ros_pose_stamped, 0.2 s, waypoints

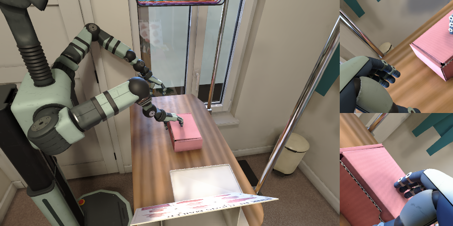R 569 20 941, 22 4 -97, 97 -4 22, 70, tips 13 0 104, 18 81 105, 3 83 105, -10 80 102. L 548 227 1027, -5 -27 -96, -98 21 0, 57, tips 13 -4 105, 18 -74 105, 3 -74 105, -10 -75 102. Base. Camera 246 -748 1661, 29 74 -60, 93 -36 1
right_pose: {position: {x: 0.5690, y: 0.0199, z: 0.9408}, orientation: {x: 0.714, y: 0.691, z: 0.093, w: 0.065}}
right_gripper: {position: 0.0697}
right_thumb: {thumb_x: 0.0128, thumb_y: -0.0003, thumb_z: 0.1043}
right_index: {index_x: 0.0176, index_y: 0.0806, index_z: 0.1051}
right_middle: {middle_x: 0.0033, middle_y: 0.0835, middle_z: 0.1048}
right_ring: {ring_x: -0.0102, ring_y: 0.0802, ring_z: 0.1022}
left_pose: {position: {x: 0.5478, y: 0.2267, z: 1.0268}, orientation: {x: 0.621, y: -0.772, z: 0.087, w: 0.105}}
left_gripper: {position: 0.0572}
left_thumb: {thumb_x: 0.0128, thumb_y: -0.0043, thumb_z: 0.1045}
left_index: {index_x: 0.0179, index_y: -0.0739, index_z: 0.1051}
left_middle: {middle_x: 0.0031, middle_y: -0.0743, middle_z: 0.1053}
left_ring: {ring_x: -0.0105, ring_y: -0.0749, ring_z: 0.1023}
base: {forward: 0.0000, left: 0.0000, turn_left: 0.000}

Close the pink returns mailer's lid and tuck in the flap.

right_pose: {position: {x: 0.5696, y: 0.0197, z: 0.9395}, orientation: {x: 0.714, y: 0.691, z: 0.090, w: 0.062}}
right_gripper: {position: 0.0688}
right_thumb: {thumb_x: 0.0129, thumb_y: -0.0005, thumb_z: 0.1043}
right_index: {index_x: 0.0176, index_y: 0.0802, index_z: 0.1051}
right_middle: {middle_x: 0.0044, middle_y: 0.0818, middle_z: 0.1060}
right_ring: {ring_x: -0.0103, ring_y: 0.0796, ring_z: 0.1022}
left_pose: {position: {x: 0.5483, y: 0.2267, z: 1.0265}, orientation: {x: 0.621, y: -0.772, z: 0.087, w: 0.106}}
left_gripper: {position: 0.0576}
left_thumb: {thumb_x: 0.0128, thumb_y: -0.0040, thumb_z: 0.1045}
left_index: {index_x: 0.0179, index_y: -0.0741, index_z: 0.1051}
left_middle: {middle_x: 0.0030, middle_y: -0.0744, middle_z: 0.1053}
left_ring: {ring_x: -0.0104, ring_y: -0.0750, ring_z: 0.1023}
base: {forward: 0.0002, left: 0.0000, turn_left: 0.000}
